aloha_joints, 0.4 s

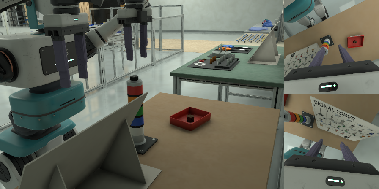R joints 129 44 -90 104 -55 108 -124, 366 -190 1088, 0 0 -100, 17 -99 0, 76. L joints 129 34 -92 98 -55 104 -128, 380 133 1092, 0 0 -100, 29 96 0, 60. Torso joints 273. Base. Camera 837 -693 1265, -45 83 -33, 89 46 -4
[2.246, 0.587, -1.598, 1.713, -0.951, 1.819, -2.239, 0.47, 2.243, 0.764, -1.576, 1.820, -0.968, 1.879, -2.161, 0.60, 0.273, 0.000, 0.000, 0.000]

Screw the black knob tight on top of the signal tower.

done
